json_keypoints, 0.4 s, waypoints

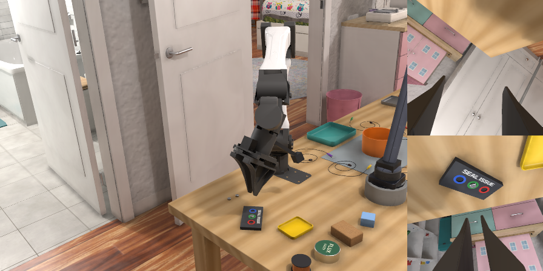R 290 -193 78, 56 -6 -82, 10 99 0, 16. L 282 304 105, 83 -10 -54, -15 91 -39, 75. Camera 961 395 623, -61 -68 -40, -72 69 -7
{"right": {"points": [222.7, -185.5, 177.3, 288.2, -210.9, 78.5, 292.0, -175.2, 78.3]}, "left": {"points": [182.3, 316.3, 170.2, 275.4, 347.7, 86.5, 289.2, 261.2, 123.3]}}

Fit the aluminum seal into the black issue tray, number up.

{"right": {"points": [211.9, -192.0, 206.1, 277.7, -217.5, 107.4, 281.6, -181.8, 107.4]}, "left": {"points": [182.3, 316.2, 170.2, 275.4, 347.6, 86.5, 289.2, 261.1, 123.3]}}
